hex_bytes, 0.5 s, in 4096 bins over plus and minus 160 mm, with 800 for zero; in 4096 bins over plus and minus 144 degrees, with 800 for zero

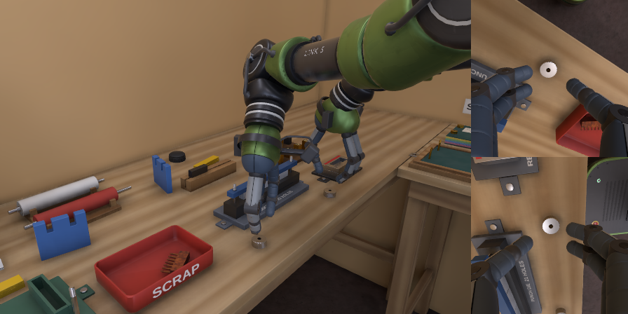R 199 310 698, 0 100 0, 73 0 -68, 37, tips 0 -28 145, 12 27 147, -12 27 147. L 40 310 518, 0 100 -1, -29 0 -96, 38, tips 0 28 146, 12 -27 147, -12 -27 147. Base. Camera 368, 0 37 93, 100 0 0

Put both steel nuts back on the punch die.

80A7F19D4800800800B268008008008008008008008008008077FA9C9800800800B28800800800800800800800800800800800800
